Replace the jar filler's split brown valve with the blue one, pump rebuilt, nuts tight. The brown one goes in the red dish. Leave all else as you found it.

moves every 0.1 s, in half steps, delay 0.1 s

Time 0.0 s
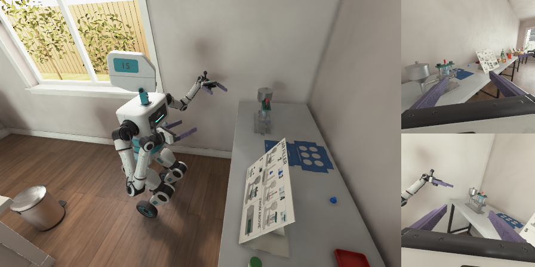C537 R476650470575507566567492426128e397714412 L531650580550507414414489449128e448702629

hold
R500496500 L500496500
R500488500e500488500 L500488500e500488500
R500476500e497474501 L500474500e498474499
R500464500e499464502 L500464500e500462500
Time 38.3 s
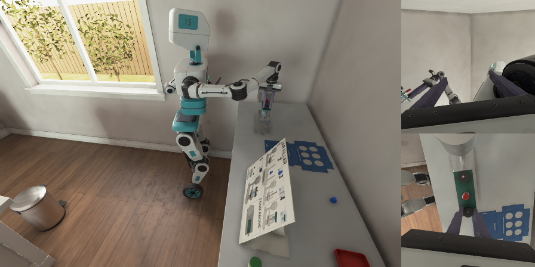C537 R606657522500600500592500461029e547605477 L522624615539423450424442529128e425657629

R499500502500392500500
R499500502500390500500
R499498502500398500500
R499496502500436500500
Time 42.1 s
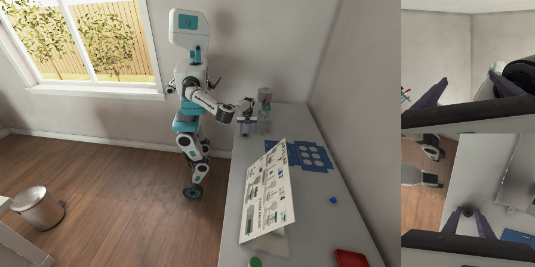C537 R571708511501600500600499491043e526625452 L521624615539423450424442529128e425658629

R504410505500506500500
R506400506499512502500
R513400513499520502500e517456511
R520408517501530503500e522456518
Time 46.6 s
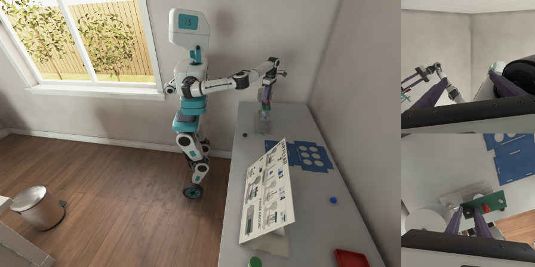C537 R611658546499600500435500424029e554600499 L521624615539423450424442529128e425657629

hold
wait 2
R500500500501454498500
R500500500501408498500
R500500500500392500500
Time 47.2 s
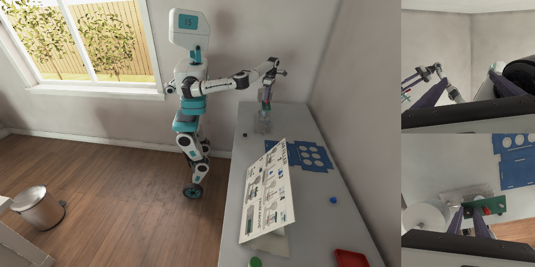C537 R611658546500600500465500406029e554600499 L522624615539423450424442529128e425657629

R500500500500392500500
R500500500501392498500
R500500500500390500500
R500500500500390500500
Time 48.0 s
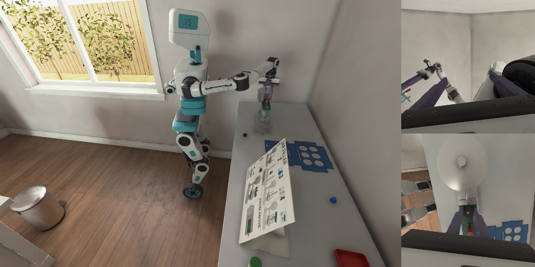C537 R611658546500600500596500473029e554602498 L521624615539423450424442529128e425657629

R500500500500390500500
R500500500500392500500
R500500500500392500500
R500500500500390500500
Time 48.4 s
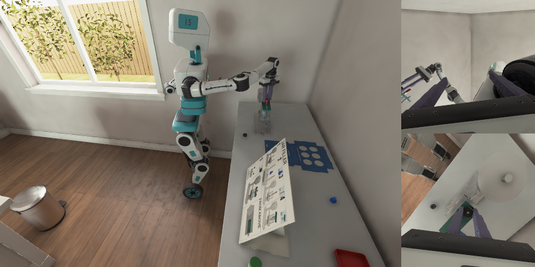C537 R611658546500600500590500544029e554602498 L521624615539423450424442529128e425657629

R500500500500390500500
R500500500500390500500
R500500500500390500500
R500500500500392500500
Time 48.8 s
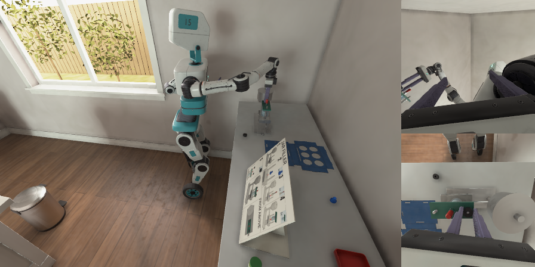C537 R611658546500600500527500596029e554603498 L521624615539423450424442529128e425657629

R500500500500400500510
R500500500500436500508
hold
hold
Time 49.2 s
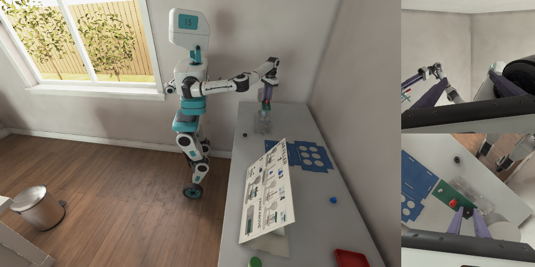C537 R611658546500600500469500595029e554603498 L521624615539423450424442529128e425657629

hold
hold
R500500500500508500500
R500500500500546500500
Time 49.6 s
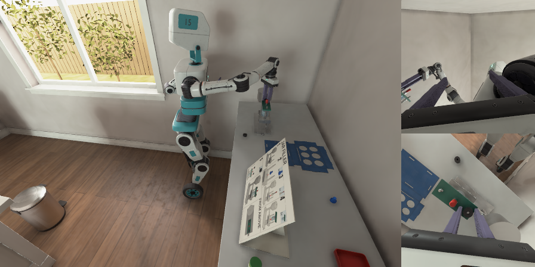C537 R611658546500600500471500596037e554603498 L521624615539423450424442529128e425657629

R500500500500586500500
R500500500500606500500
R500500500500610500500
R500500500500608500500
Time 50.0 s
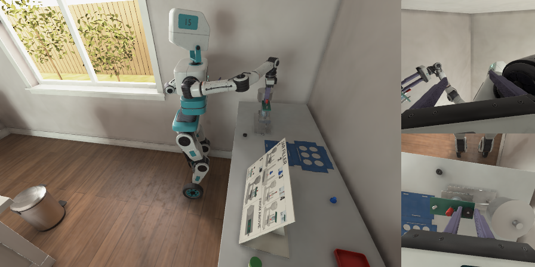C537 R611658546500600500543500590037e554603498 L521624615539423450424442529128e425657629

R500498500500608500500
R499498502500610500500e499490502
R499500502500610500500
R500500500500608500500
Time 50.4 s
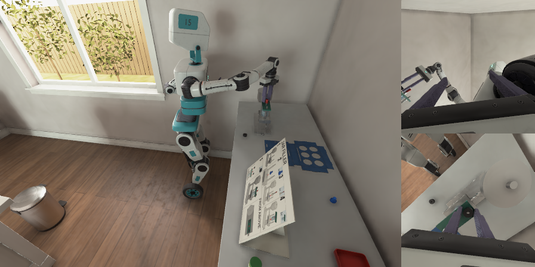C537 R611658546500600500596500529037e554601499 L521624615539423450424442529128e425657629

R500500500502608501500
R500500500500610500500
R501500498500610500500
R500500500501608498500
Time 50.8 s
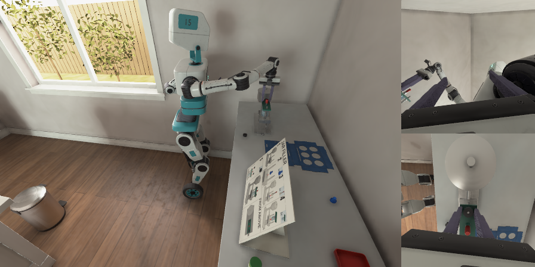C537 R611658546500600500591500458037e554601499 L521624615539423450424442529128e425657629

R501500498500608500500
R500500500500610500500
R499500502500610500500
R500500500500608500500
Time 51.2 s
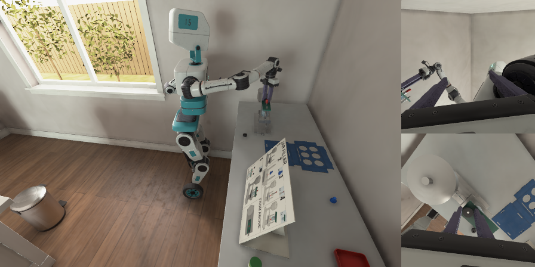C537 R611658546500600500530500405037e554601499 L522624615539423450424442529128e425657629

R501500498500608500500
R500500500500610500500
R500500500500610500500
R500500500500608500500
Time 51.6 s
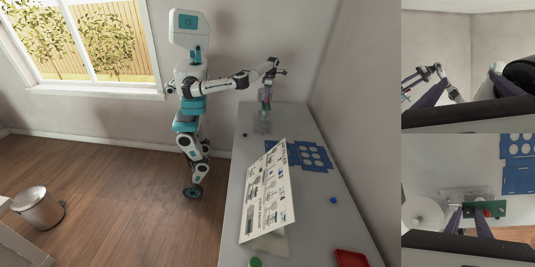C537 R611658546500600500449500414037e554600498 L521624615539423450424442529128e425657629

R500500500499608502500
R500500500499608502500
R500500500500610500500
R500500500500610500500
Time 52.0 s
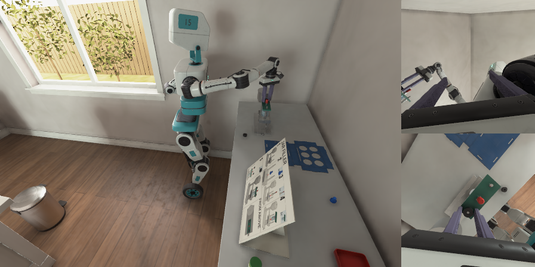C537 R611658546500600500402500479037e554599499 L522624615539423450424442529128e425657629

R500500500500602500500e497488501
R499500502500562500500
R500500500500520500500
R500500500
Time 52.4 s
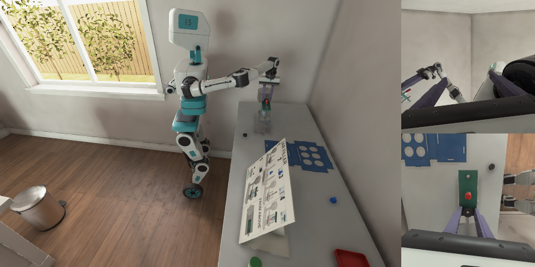C537 R611658547500600500407500537037e553597499 L521624615539423450424442529128e425657629

R500500500500500500463
hold
hold
hold
hold
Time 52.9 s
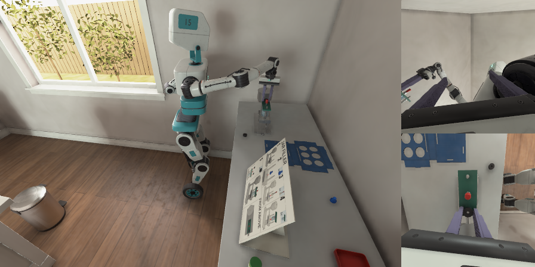C537 R611658546500600500407500537029e553597499 L522624615539423450424442529128e425657629

hold
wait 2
R500500500500454500500
R500500500500408500500
R500500500500392500500
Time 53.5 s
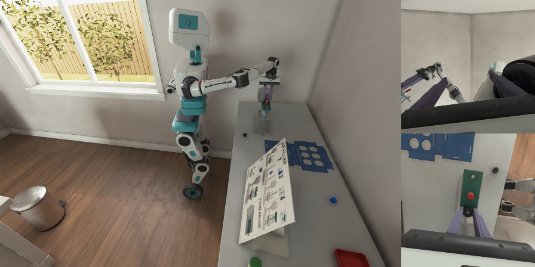C537 R611658546500600500401500514029e553597499 L521624615539423450424442529128e425657629

R500500500500390500500
R500500500500390500500
R500500500500392500500
R500500500500392500500
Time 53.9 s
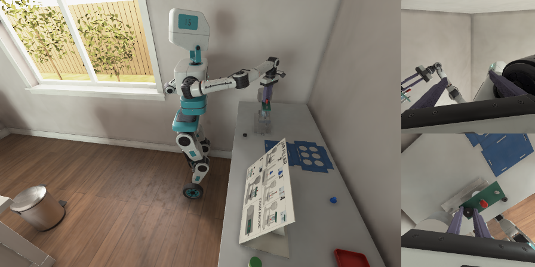C537 R611658546500600500423500436029e554599499 L521624615539423450424442529128e425657629

R500500500500390500500
R500500500500390500500
R500500500500392500500
R500500500500392500500
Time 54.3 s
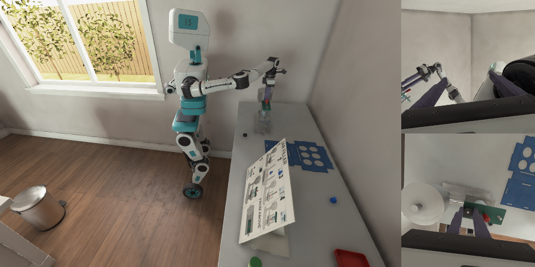C537 R611658546500600500505500400029e554600499 L521624615539423450424442529128e425657629

R500500500500390500500
R500500500500390500500
R500500500500390500500
R500500500500390500500
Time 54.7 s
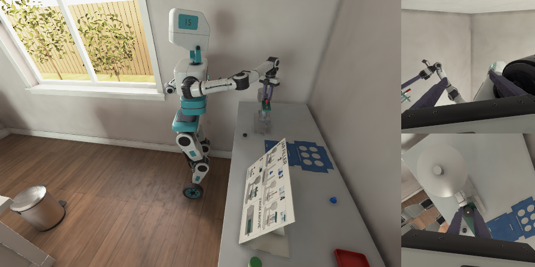C537 R611658546500600500571500429029e554601499 L521624615539423450424442529128e425657629

R500500500500392500500
R499500502500392500500
R499500502500390500500
R499500502500390500500
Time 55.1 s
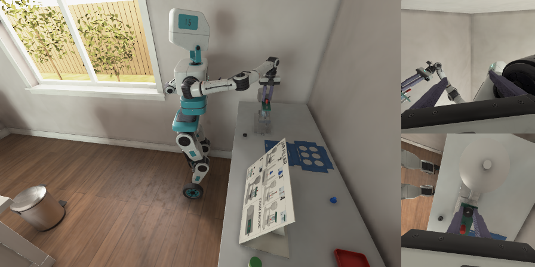C537 R611658546500600500600500504029e554601498 L522624615539423450424442529128e425657629

R499500502500390500500
R499500502500392500500
R499500502500392500500
R499500502500390500500
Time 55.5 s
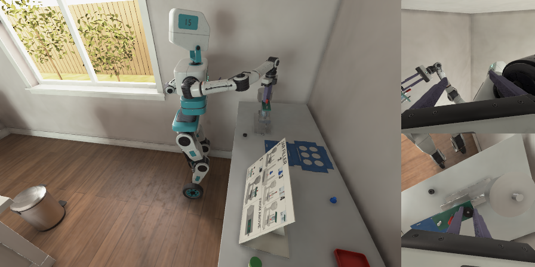C537 R611658546500600500564500577029e554602499 L522624615539423450424442529128e425657629

R499500502500390500500
R499500502500390500500
R499500502500398500510
R499500502500438500509
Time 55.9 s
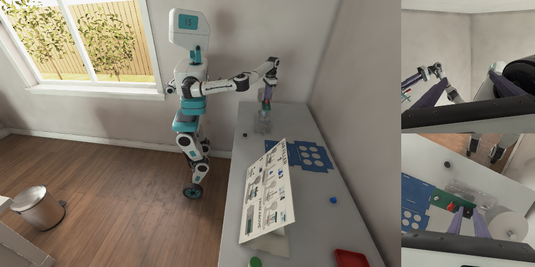C537 R611658546500600500487500599029e554603499 L522624615539423450424442529128e425657629

R499500502500478500500
hold
hold
R501500498
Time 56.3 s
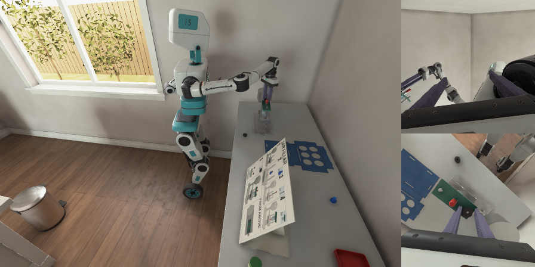C537 R611658547500600500469500595038e554603499 L521624615539423450424442529128e425657629

R501500498500508500500
R501500498500546500500
R500500500500588500500
R500500500500606500500
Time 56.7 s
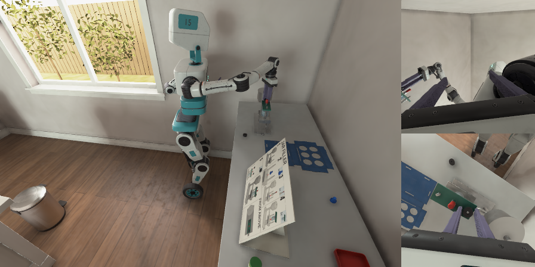C537 R611658546500600500492500600038e554603499 L521624615539423450424442529128e425657629

R500500500500610500500
R500500500500610500500
R500500500500608500500
R500500500500608500500
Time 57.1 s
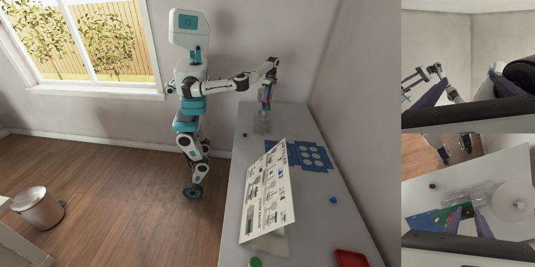C537 R611658546500600500576500565038e554602499 L521624615539423450424442529128e425657629

R500500500500610500500
R500500500500610500500
R500500500500608500500
R500500500500608500500
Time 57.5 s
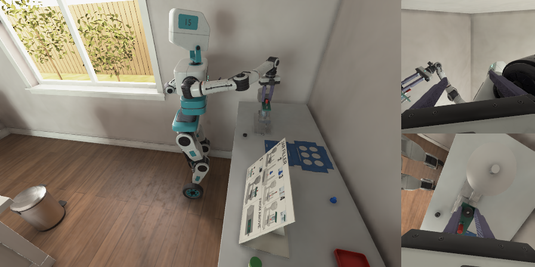C537 R611658546500600500600500498038e554602499 L521624615539423450424442529128e425657629

R500500500500610500500e497490498
R500500500500610500500
R500500500501608498500
R500500500501608498500
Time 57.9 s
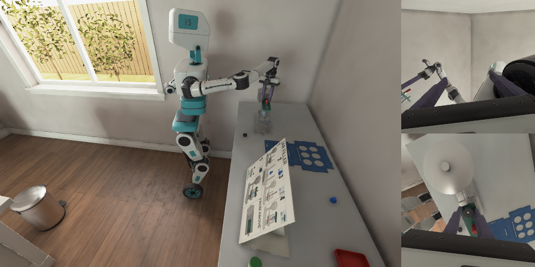C537 R611658546500600500566500425038e554600499 L521624615539423450424442529128e425657629

R501500498500610500500
R500500500500610500500
R500500500500608500500
R498500499500608500500
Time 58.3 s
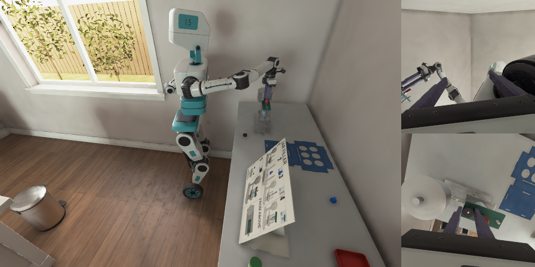C537 R611658546500600500479500402038e554600499 L521624615539423450424442529128e425657629

R500500500500610500500
R500500500500610500500
R500500500500608500500
R500500500500608500500
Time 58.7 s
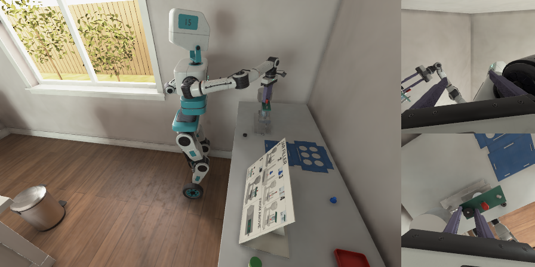C537 R611658546500600500413500450038e554599499 L521624615539423450424442529128e425657629

R500500500500608500500
R500498500500610500500
R499498502500602500500
R500500500500562500500
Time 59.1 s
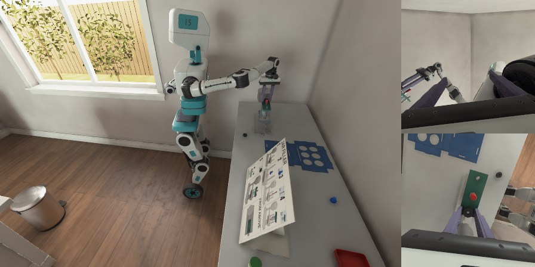C537 R611658546500600500404500528038e553598499 L521624615539423450424442529128e425657629

R500502500502522501500
hold
R500500500500498500463
hold
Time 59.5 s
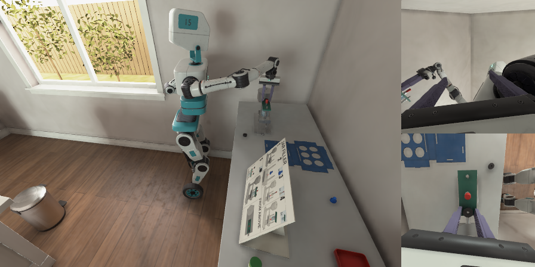C537 R611658546500600500407500537038e553598499 L522624615539423450424442529128e425657629

hold
hold
hold
hold
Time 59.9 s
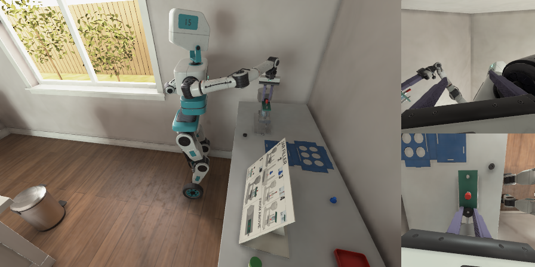C537 R611658546500600500407500537028e553598499 L522624615539423450424442529128e425657629

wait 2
R500500500499454502500
R500500500499408502500
R500500500500394500500
R500500500500392500500
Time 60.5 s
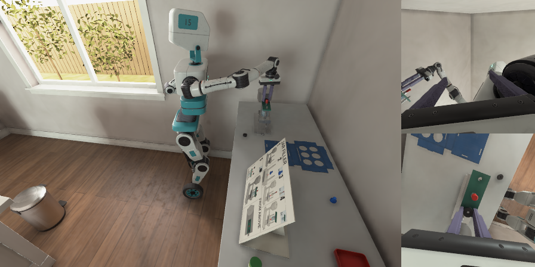C537 R611658546500600500400500493028e553598499 L521624615539423450424442529128e425657629

R500500500500390500500
R500500500500390500500
R500500500500392500500
R500500500500392500500
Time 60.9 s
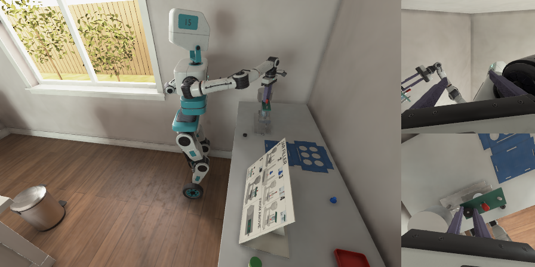C537 R611658546500600500446500416028e554599499 L521624615539423450424442529128e425657629

R500500500500390500500
R500500500500390500500
R500500500500390500500
R500500500500390500500
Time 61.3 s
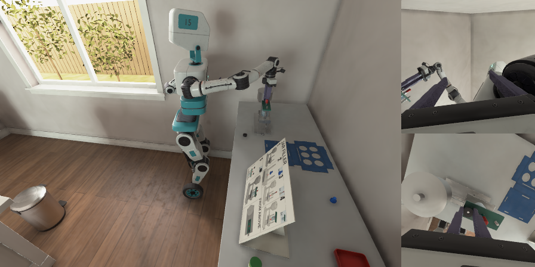C537 R611658546500600500516500401028e554600499 L521624615539423450424442529128e425657629

R500500500500392500500
R500500500500392500500
R500500500500390500500
R500500500500390500500
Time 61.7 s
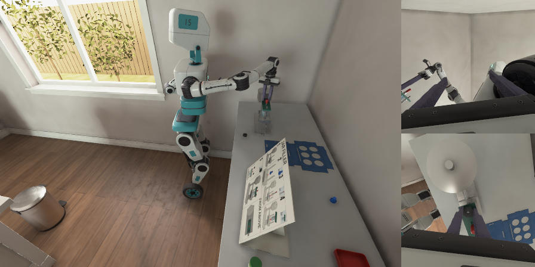C537 R611658546500600500589500454028e554601498 L522624615539423450424442529128e425657629

R499500502500392500500
R499500502500392500500
R499500502500390500500
R499500502500390500500
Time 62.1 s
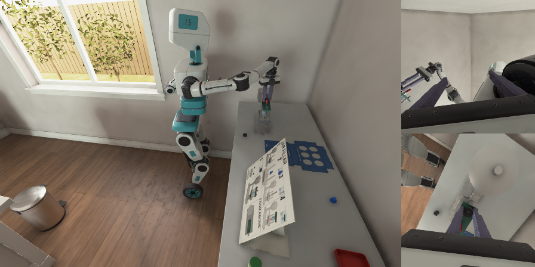C537 R611658546500600500597500525028e554602498 L522624615539423450424442529128e425657629

R499500502500390500500
R499500502500390500500
R499500502500390500500
R499500502500392500500
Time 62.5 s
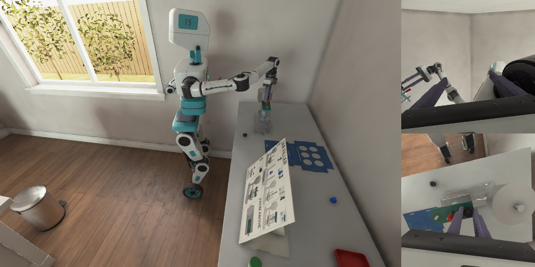C537 R611657546500600500547500588028e554602499 L522624615539423450424442529128e425657629

R499500502500392500500
R499500502500398500510
R499500502500436500509
R499500502500478500500
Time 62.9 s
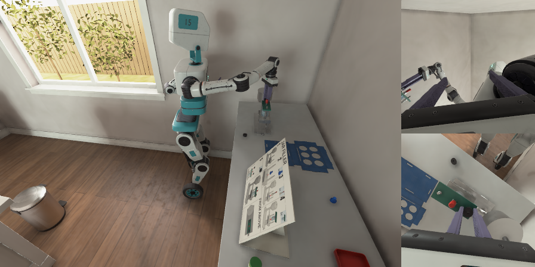C537 R611657546500600500473500596028e554603499 L522624615539423450424442529128e425657629

R500500500
R501500498500508500500
R501500498500546500500
R500500500500588500500
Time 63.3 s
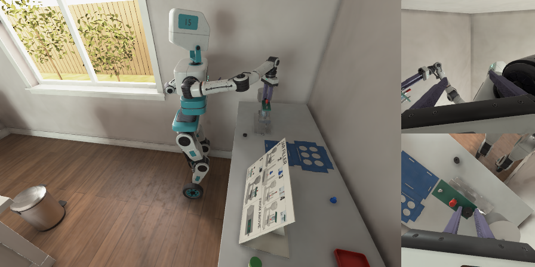C537 R611658547500600500475500597037e554603499 L521624615539423450424442529128e425657629

R500500500500606500500
R500500500500610500500
R500500500500610500500
R500500500500608500500
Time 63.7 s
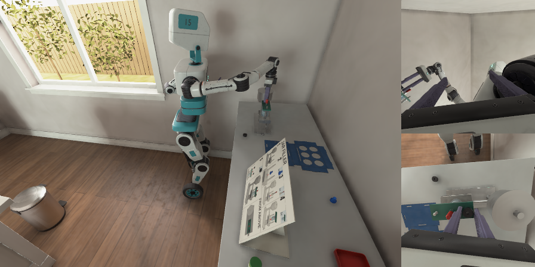C537 R611658547500600500561500579037e554602499 L521624615539423450424442529128e425657629

R500500500500608500500
R500498500500610500500
R500498500500610500500e498490499
R500500500500608500500
